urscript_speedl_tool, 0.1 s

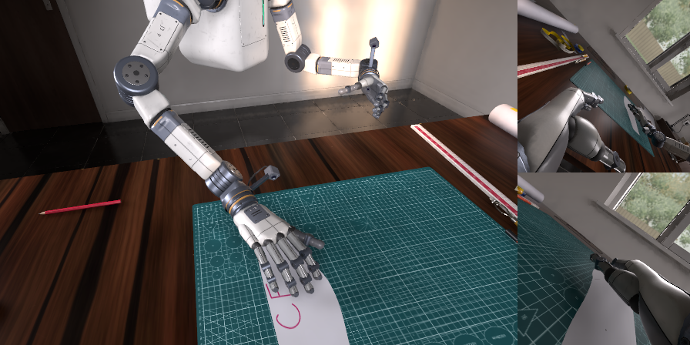R 44 461 321, 34 81 -48, 45 -59 -67, 9, tips 69 88 87, 29 110 120, 5 113 128, -19 107 122, -42 93 104. L 277 332 799, -77 11 -63, -64 -7 77, 96, tips 15 12 123, 21 -106 124, 4 -106 125, -13 -107 122, -28 -104 102. Camera 447, -2 59 81, 100 3 0

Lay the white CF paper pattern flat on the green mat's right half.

speedl(in_tool([0.007, 0.076, -0.148, 0.00, 0.00, 0.00]), a=5) # right
rq_move(171) # right
set_thumb([0.000, 0.000, 0.000]) # right
set_index([0.020, 0.160, -0.110]) # right
set_middle([0.010, 0.181, -0.117]) # right
set_ring([-0.010, 0.117, -0.079]) # right
set_little([-0.020, 0.110, -0.070]) # right
speedl(in_tool([0.000, 0.000, 0.000, 0.00, 0.00, 0.00]), a=5) # left
rq_move(0) # left
set_thumb([0.000, 0.000, 0.000]) # left
set_index([0.000, 0.000, 0.000]) # left
set_middle([0.000, 0.000, 0.000]) # left
set_ring([0.000, 0.000, 0.000]) # left
set_little([0.000, 0.000, 0.000]) # left
